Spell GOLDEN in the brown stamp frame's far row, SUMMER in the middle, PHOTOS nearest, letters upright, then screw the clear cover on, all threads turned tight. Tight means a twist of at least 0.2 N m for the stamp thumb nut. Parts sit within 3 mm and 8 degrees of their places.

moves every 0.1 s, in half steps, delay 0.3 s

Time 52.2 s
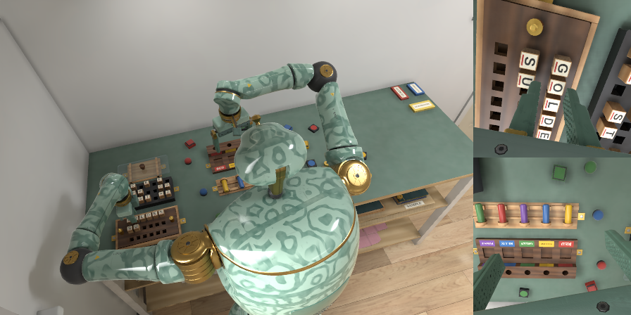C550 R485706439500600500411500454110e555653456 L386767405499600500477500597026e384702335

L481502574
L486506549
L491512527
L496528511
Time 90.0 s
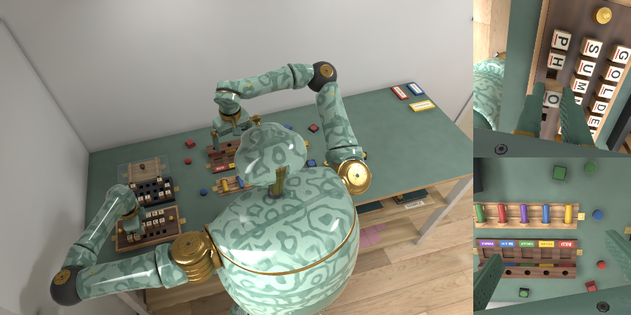C550 R485706440500600500411500454110e555653456 L396764389499600500477500597018e385697318

hold
L500512500
L499526502
L500530500
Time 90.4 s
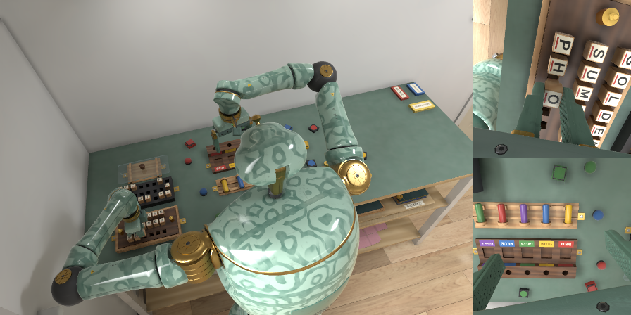C550 R485706440500600500411500454110e555653456 L396767389499600500477500597018e385699319

L500526500
L501514498
L501504498
hold
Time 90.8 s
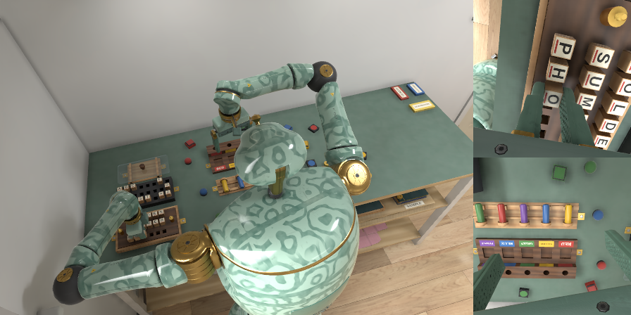C550 R485706440500600500411500454110e555653456 L396772390500600500477500597018e385700319

hold
L500500500500500500510
L500500500500500500508
hold
hold
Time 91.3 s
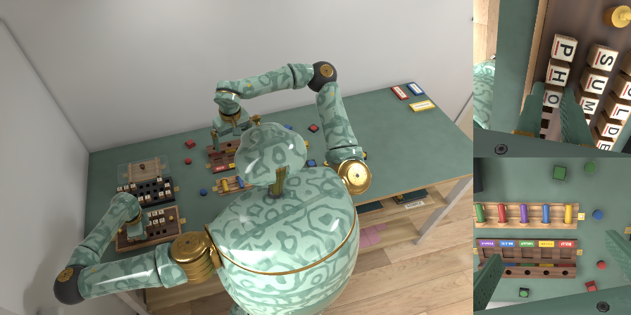C550 R485706440500600500411500454110e555653456 L396774390499600500477500597018e385701320

L501486498
L501464498
L501458514e497484510
L497470542
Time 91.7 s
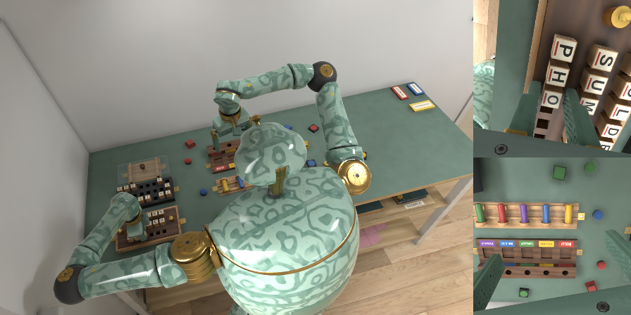C550 R485706440500600500411500454110e555653456 L396774390499600500477500597026e385701320

L494484570
L493494593
L493500604
L494500607
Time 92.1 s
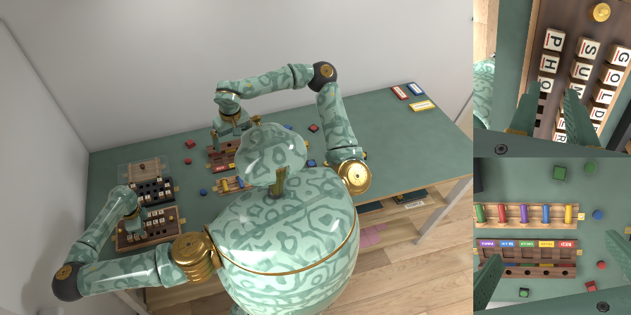C550 R485706439500600500411500454110e555653456 L396767393499600500477499597026e384698323

L494500600
L493500588
L495504566
L496508539
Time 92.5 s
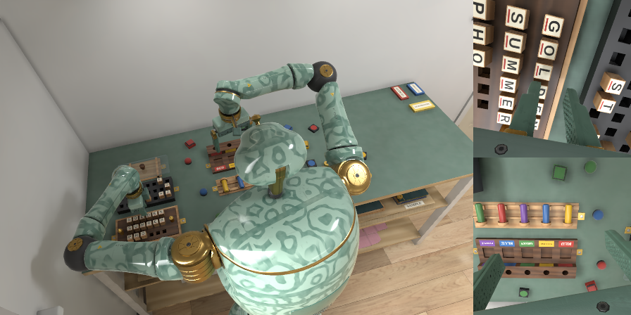C550 R485706440500600500411500454110e555653456 L394767415500600500477500597026e384701343

L497520517
L499536506
L500536500
L501518498
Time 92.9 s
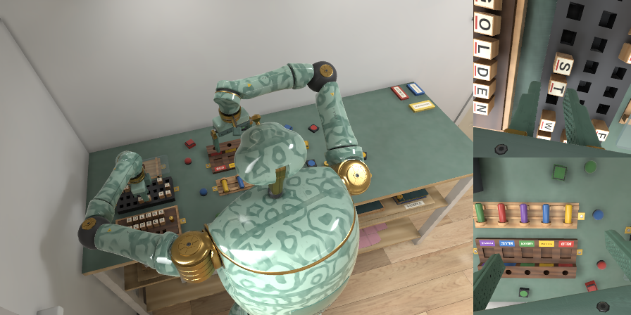C550 R485706440500600500411500454110e555653456 L393768429500600500477500597026e387703357

hold
hold
hold
L500500500500500500485
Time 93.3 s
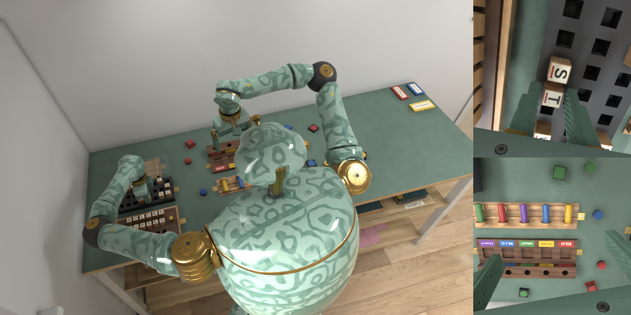C550 R485706440500600500411500454110e555653456 L393774430499600500477500597026e388706358

hold
hold
hold
L500490500
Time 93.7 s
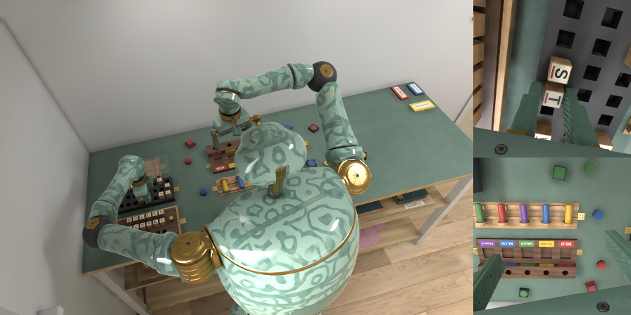C550 R485706440500600500411500454110e555653456 L393774430499600500477500597024e388706358

L500474500500500500504
L501458498
L504446493e493468492
L505446480
L510460458
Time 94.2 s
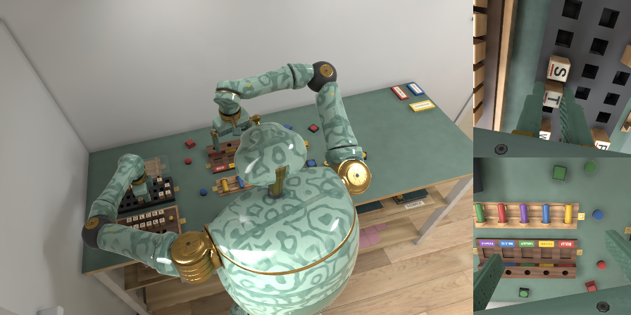C550 R485706440500600500411500454110e555653456 L393771430499600500477500597018e388705358

L517480434
L522492413
L524498401
L526502395
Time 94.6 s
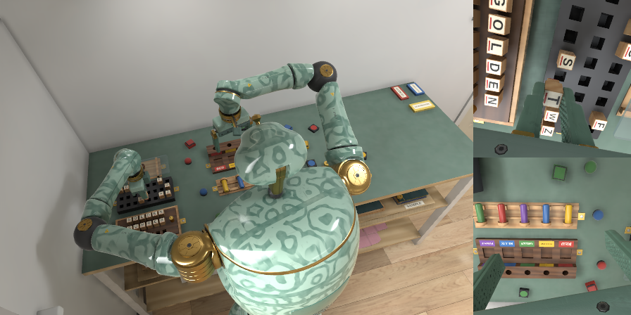C550 R485706440500600500411500454110e555653456 L394761425499600500477499597018e386699353

L524502401
L521502415
L515506437
L510514462
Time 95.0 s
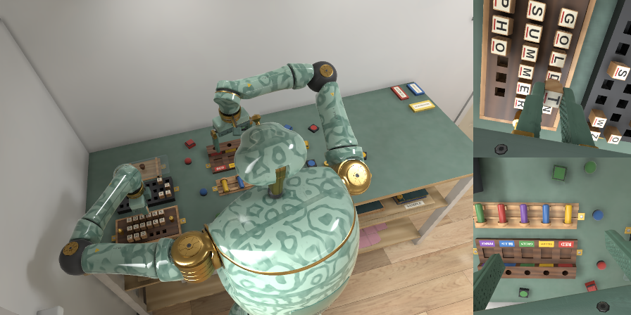C550 R485706440500600500411500454110e555653456 L398760408499600501477499597018e383698334

L506526481
L502536492
L499532497
hold
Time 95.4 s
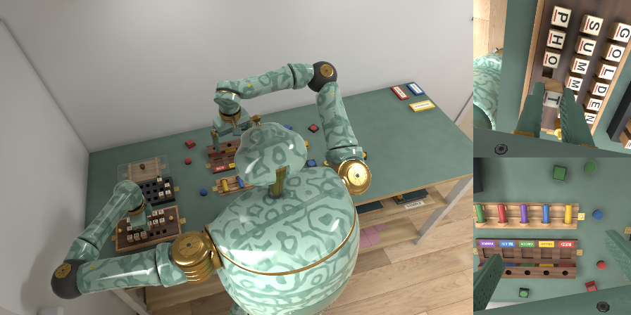C550 R485706439500600500411500454110e555653456 L402762392499600500477499597018e384697322

hold
hold
L502512501
L500524500
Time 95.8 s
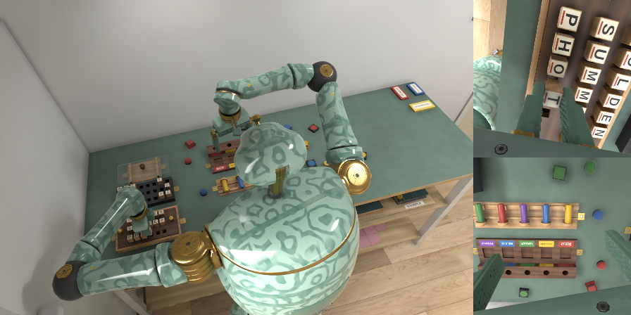C550 R485706440500600500411500454110e555653456 L402768391499600500477500597018e384699322

L500528500
L501526498
L501516498
hold
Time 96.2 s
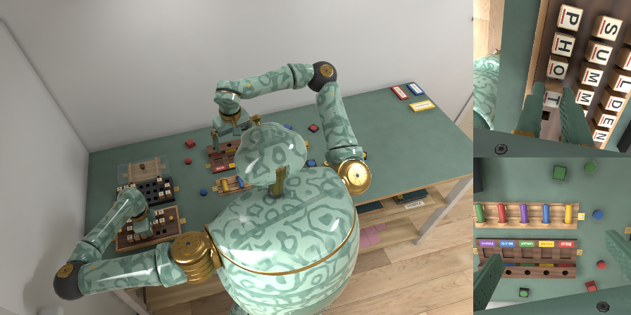C550 R485706440500600500411500454110e555653456 L402771391499600500477500597018e384700322

hold
hold
L500500500500498500510
L500498500500498500508
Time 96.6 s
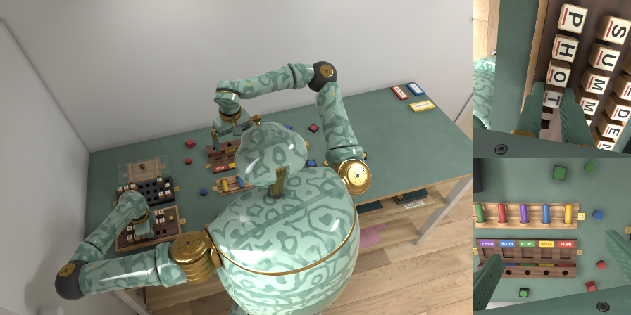C550 R485706439500600500411500454110e555652456 L402774391500600500477500597018e384701323

hold
L501494498
L501476498
L502460504
L505464528
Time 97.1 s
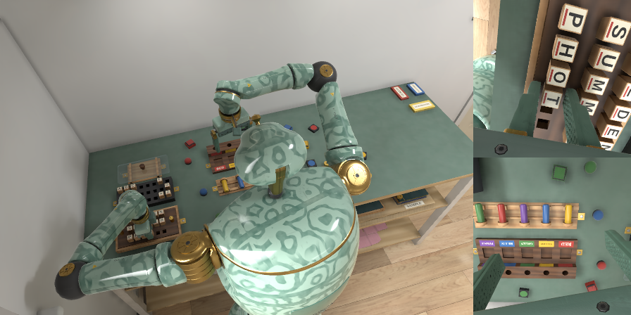C550 R485706440500600500411500454110e555653456 L402774391500600500477500597026e384701323

L509478556e493496556
L514490584e495502585
L518496602500502500500e501508602
L520498610e509508609
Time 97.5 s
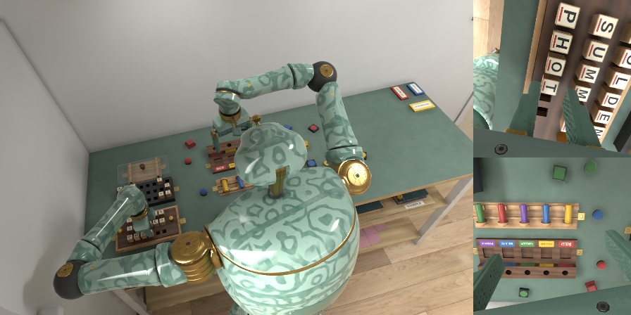C550 R485706439500600500411500454110e555652456 L402768393499600500477500597026e384699324

L518500609
L520500610
L519498608
L517498595
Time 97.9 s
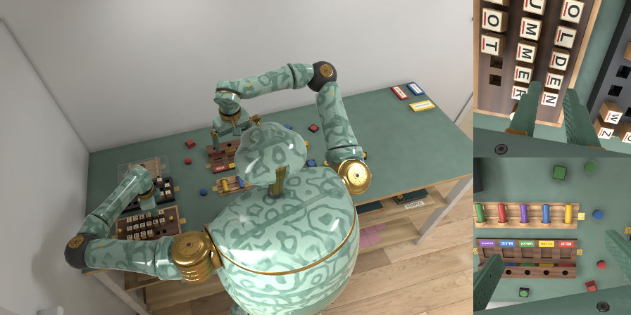C550 R485706440500600500411500454110e555652456 L405767411500600500477500597026e384700345

L514500580
L509506553
L505514528
L500528512
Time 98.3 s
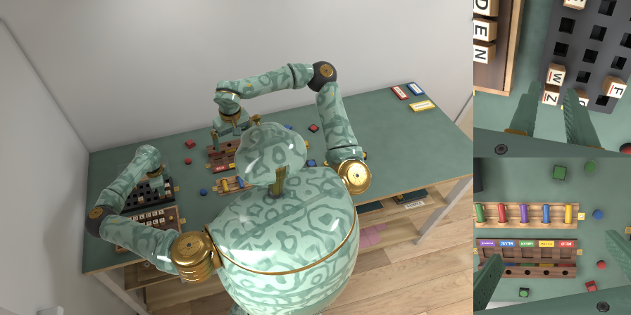C550 R485706440500600500411500454110e555652456 L409767434500600499477501597026e391702366

L499540502
L501528498
L498510499
hold
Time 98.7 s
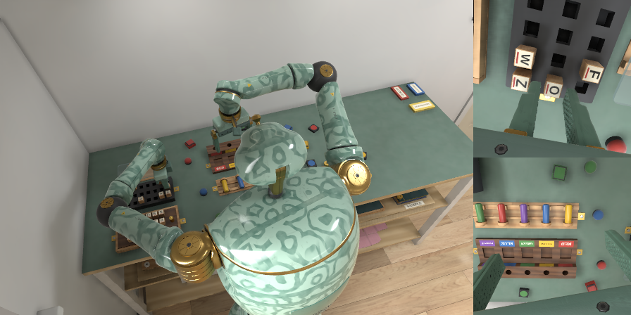C550 R485706440500600500411500454110e555652456 L411770444499600500477500597026e395704374

L501498498
hold
L500498500500500500485
hold
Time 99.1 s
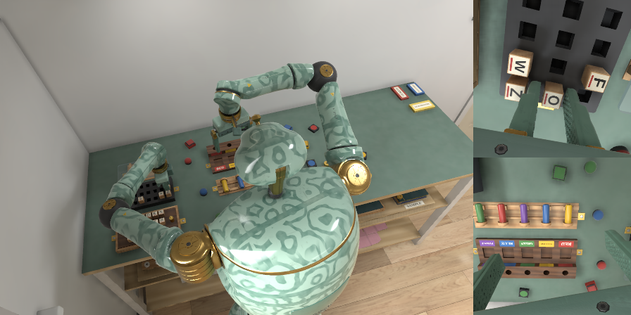C550 R485706440500600500411500454110e555653456 L411774444500600500477500597026e396707374

hold
hold
L501496498
L501482498500500500504
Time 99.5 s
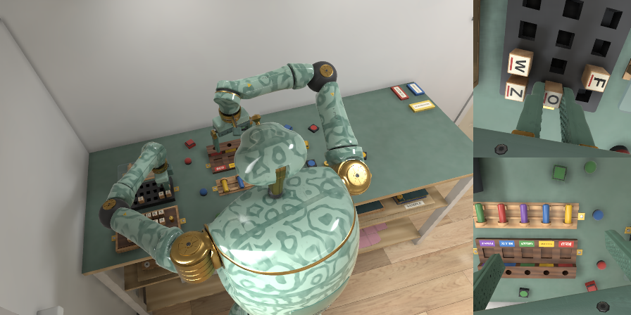C550 R485706440500600500411500454110e555653456 L411774444500600500477500597018e396707374

L501466498
L500450496
L500444488
L500454468500500500500
L500472444
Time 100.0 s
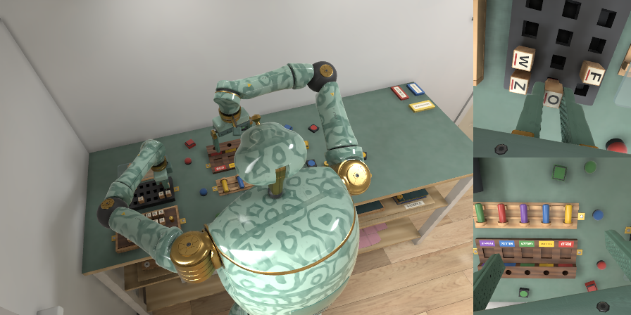C550 R485706440500600500411500454110e555653456 L411770444500600500477500597018e395705373

L496488419
L494496402
L494500393
L495500391
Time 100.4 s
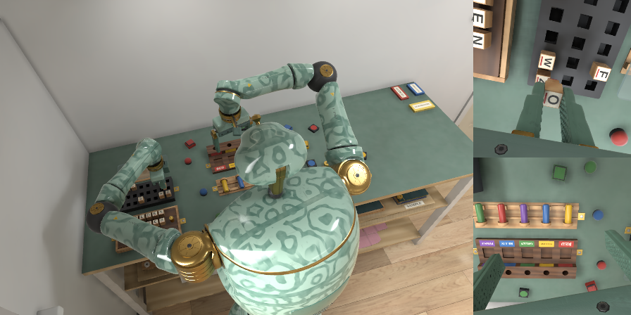C550 R485706440500600500411500454110e555653456 L411761437499600501477499597018e391700367

L497500392
L495502396
L495502405
L497504420
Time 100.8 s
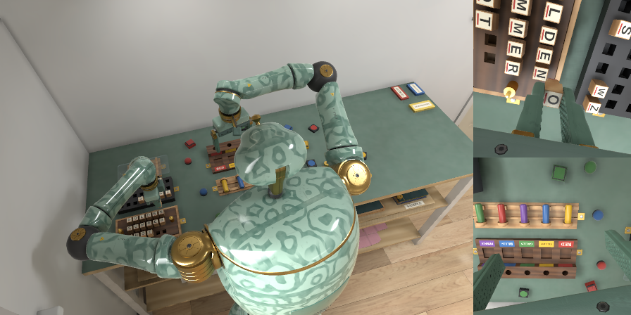C550 R485706440500600500411500454110e555653456 L409761413499600501477499597018e385698347

L499510446
L498518471
L500530488
L500538496
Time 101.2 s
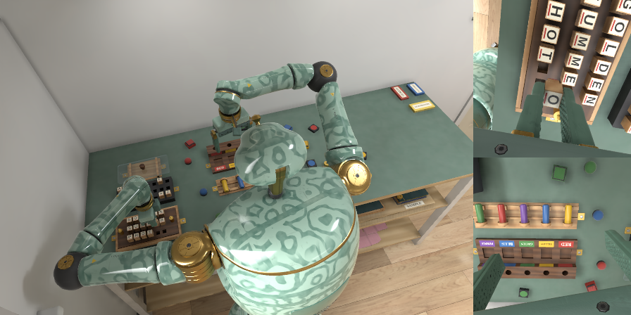C550 R485706439500600500411500454110e555653456 L408761394499600501477499597018e383698328

L501526498
hold
hold
hold
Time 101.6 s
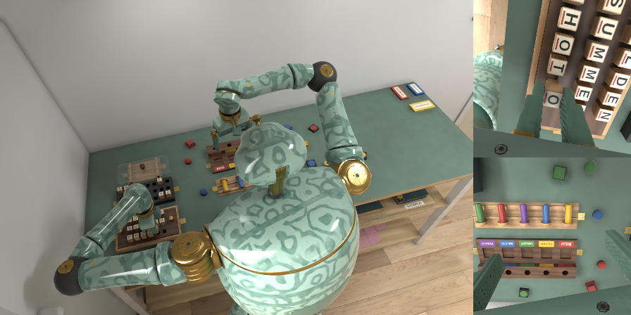C550 R485706440500600500411500454110e555653456 L408767392500600500478500597018e384699325

L500510500
L500522500500498500500
L500526500
L500524500
L501514498
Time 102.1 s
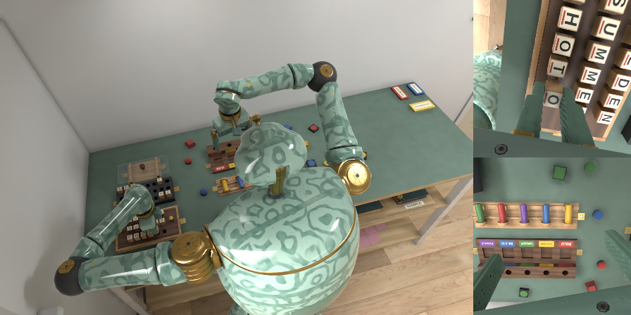C550 R485706440500600500411500454110e555653456 L408769392500600500477500597018e384700325

L501504498
hold
hold
L500500500500500500510
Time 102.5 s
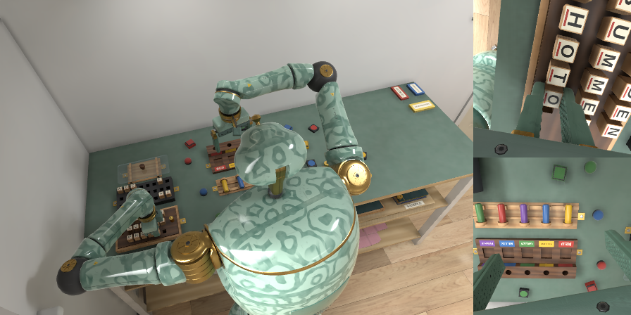C550 R485706440500600500411500454110e555653456 L408774392500600500477500597018e384702326

L500500500500500500508
hold
hold
L503486499e499488502
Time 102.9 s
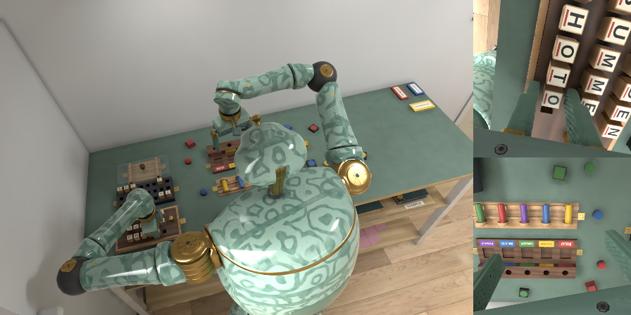C550 R485706440500600500411500454110e555653456 L408774392500600500477500597028e384702326

L503464499
L493456512
L478470534
L463486562
